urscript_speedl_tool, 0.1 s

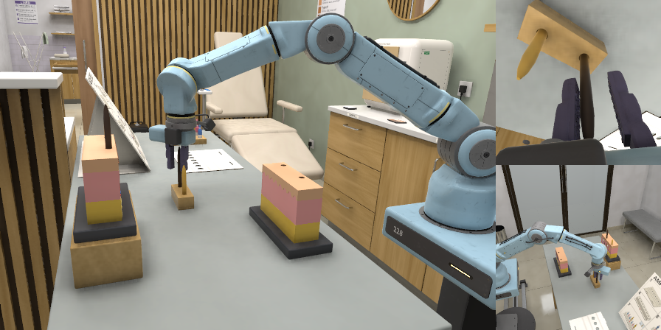R -145 276 872, 0 100 0, -91 0 42, 25. Camera 360, 1 30 96, 100 -3 0

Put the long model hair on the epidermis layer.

speedl(in_tool([0.003, 0.001, 0.002, 0.00, 0.00, 0.00]), a=5)
rq_move(229)
